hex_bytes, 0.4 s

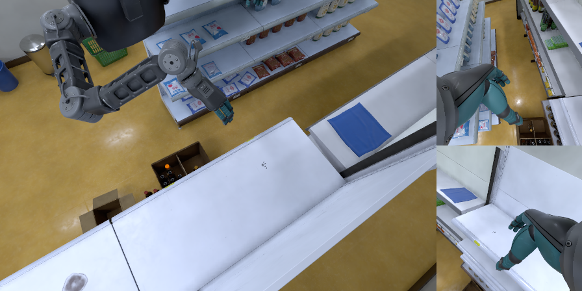R 27 619 408, 19 98 11, 75 -7 -66, 85, tips 15 -3 124, 21 96 126, 4 97 125, -12 98 122. L 176 596 914, -5 89 -45, -63 -38 -68, 86, tips 15 4 124, 21 -96 126, 4 -97 125, -12 -98 122. Base. Camera 2114, 4 91 40, 100 -4 0

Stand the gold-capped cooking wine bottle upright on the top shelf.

70D62FAB36C47059E971D8088B48027FF7918028017A180080179D8007E7884B694AC7866B16248087267FC7FF884802801854800801873800800800800
